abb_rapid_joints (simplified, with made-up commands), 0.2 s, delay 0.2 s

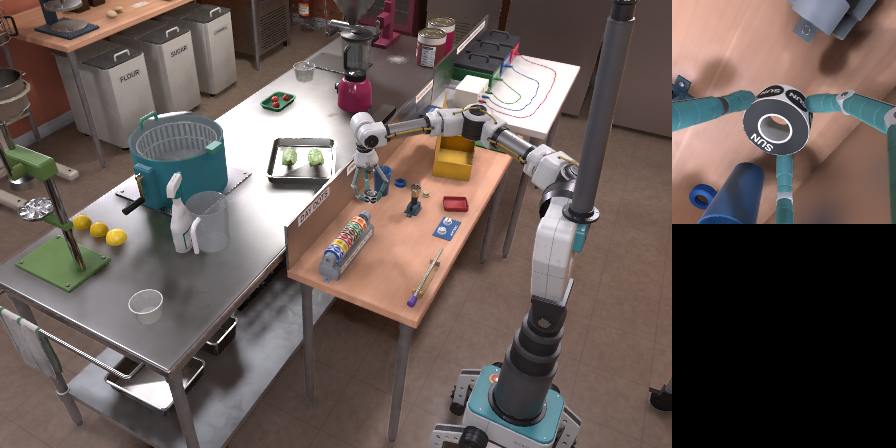R joints 103 28 -101 72 99 -92 38, 709 -216 106, -9 -8 -99, 99 7 -9, 53, tips 0 -35 199, 23 13 199, -33 19 199. Torso joints 276. Base. Camera -4 1309 1318, 38 -68 -63, -87 -49 1
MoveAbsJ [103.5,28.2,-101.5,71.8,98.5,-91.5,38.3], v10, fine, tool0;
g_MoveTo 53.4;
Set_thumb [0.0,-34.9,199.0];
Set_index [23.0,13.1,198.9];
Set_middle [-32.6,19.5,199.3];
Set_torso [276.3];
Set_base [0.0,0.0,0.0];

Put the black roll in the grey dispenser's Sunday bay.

MoveAbsJ [102.5,38.6,-92.5,78.3,105.6,-84.9,29.8], v300, fine, tool0;
g_MoveTo 38.4;
Set_thumb [0.0,-21.7,196.8];
Set_index [6.5,3.9,193.5];
Set_middle [-14.8,8.7,194.6];
Set_base [-0.1,0.1,0.0];
